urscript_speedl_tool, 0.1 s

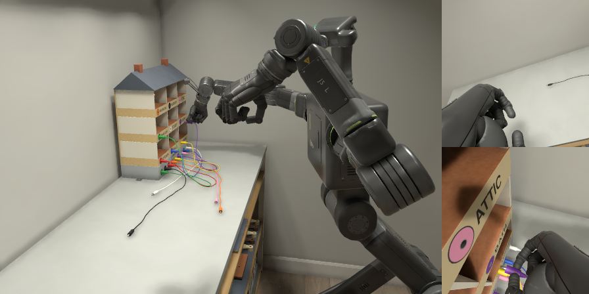R -160 429 1755, -54 82 -18, 22 35 91, 0, tips 18 35 106, 19 56 108, 7 45 63, -10 44 56, -22 42 51. L 42 201 806, 0 96 29, 100 0 -2, 10, tips 17 -29 106, 18 -65 108, 6 -43 74, -10 -40 66, -21 -39 59. Base. Camera 602, 0 30 95, 100 1 0

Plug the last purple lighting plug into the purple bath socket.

speedl(in_tool([0.032, -0.006, 0.030, -0.04, -0.20, -0.04]), a=5) # right
rq_move(255) # right
set_thumb([0.000, 0.000, 0.000]) # right
set_index([0.000, 0.000, 0.000]) # right
set_middle([0.000, 0.000, 0.000]) # right
set_ring([0.000, 0.000, 0.000]) # right
set_little([0.000, 0.000, 0.000]) # right
speedl(in_tool([0.000, 0.000, 0.000, 0.00, 0.00, 0.00]), a=5) # left
rq_move(227) # left
set_thumb([0.000, 0.000, 0.000]) # left
set_index([0.000, 0.000, 0.000]) # left
set_middle([0.000, 0.000, 0.000]) # left
set_ring([0.000, 0.000, 0.000]) # left
set_little([0.000, 0.000, 0.000]) # left
set_base([0.000, 0.000, 0.00])
